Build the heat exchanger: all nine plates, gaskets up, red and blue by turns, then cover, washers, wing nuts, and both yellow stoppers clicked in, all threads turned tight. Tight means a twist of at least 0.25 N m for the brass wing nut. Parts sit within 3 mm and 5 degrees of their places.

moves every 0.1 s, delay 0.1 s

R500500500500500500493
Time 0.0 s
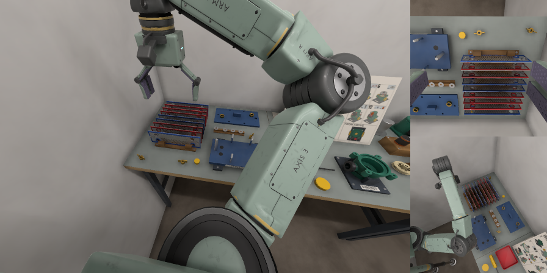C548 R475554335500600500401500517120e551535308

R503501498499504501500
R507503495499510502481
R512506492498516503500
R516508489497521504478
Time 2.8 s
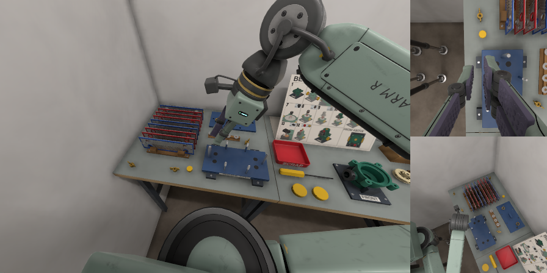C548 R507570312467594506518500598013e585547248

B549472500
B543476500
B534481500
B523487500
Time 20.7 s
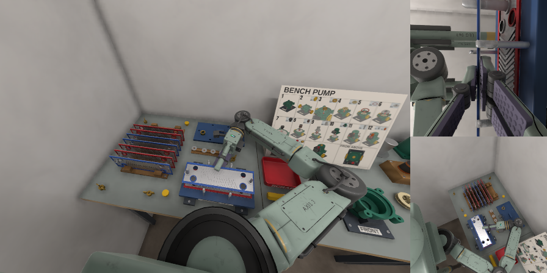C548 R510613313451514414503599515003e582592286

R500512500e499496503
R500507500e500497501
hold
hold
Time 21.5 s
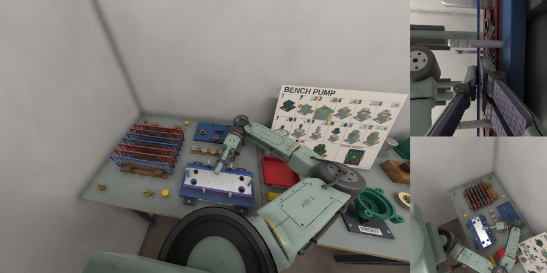C548 R510618313451515414503599515009e581590288

R507499512e497492507
R510498516501500500500e495476513
R510495517503500500500e494462515
R506482513510500499500e497458506
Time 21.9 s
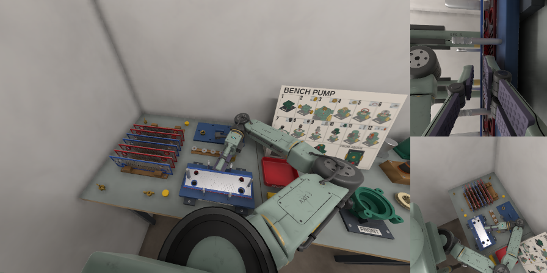C548 R513618318451516414503599516013e579581293

R500470507518500497500e502459493
R487465507523500496500e501459490
R474465513526500495500
R460472518525500495500
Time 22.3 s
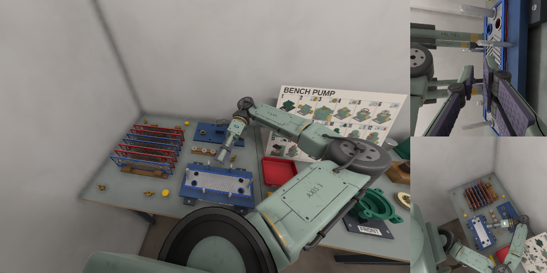C548 R510605323452541422507590543013e578563291

R451478520524500496500
R447481522524500497500e482470514
R447481523523501497500e480472515
R446482523523501497500e480486520
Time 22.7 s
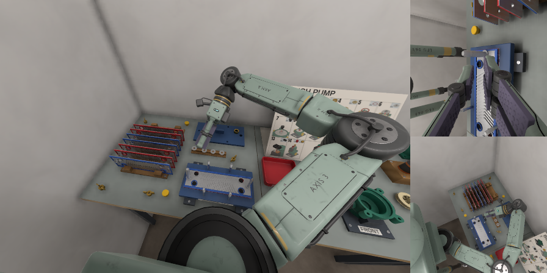C548 R492596331456566440512571570013e573553295

R447485524523501497500e480500525
R447490528524501497500e475497527
R448498532524501497500e472499529
R451508535522501497500e470499528
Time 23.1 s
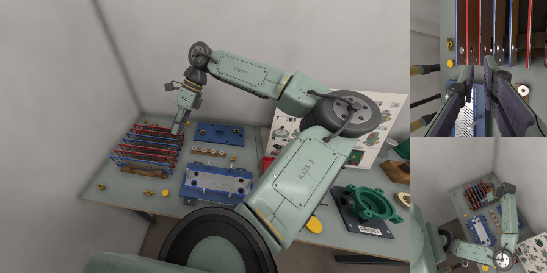C548 R469590341460585466515542590013e563549305

R455516538520501497500e469499526
R461521538518501497500e472508525
R465522535517501498500e474510523
R475518526512500499500
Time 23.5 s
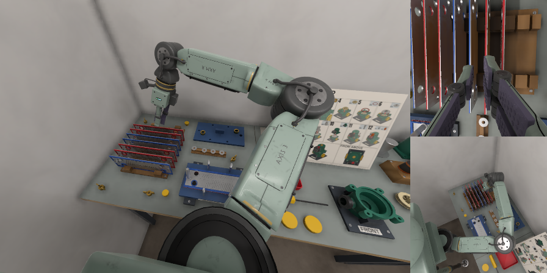C548 R448596359465594496516510598013e547550320

R486512517508500499500
R494507509
hold
hold
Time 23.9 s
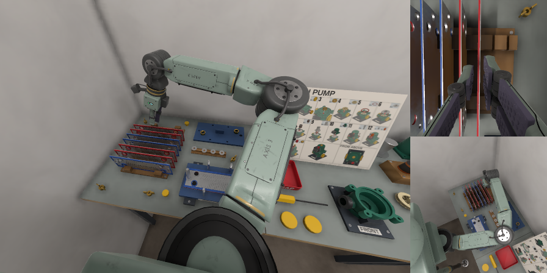C548 R442600365467594505516500599013e543551322

hold
hold
hold
R501506500
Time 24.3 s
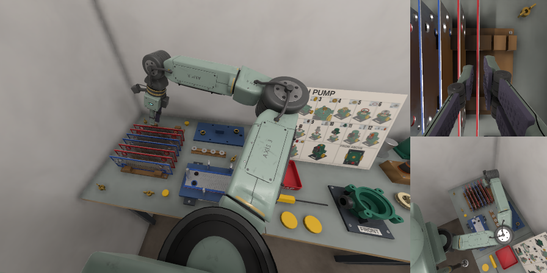C548 R442600365466594505516500599013e543551322

R501513499
R501519499500501500500
R501521500
R501519500
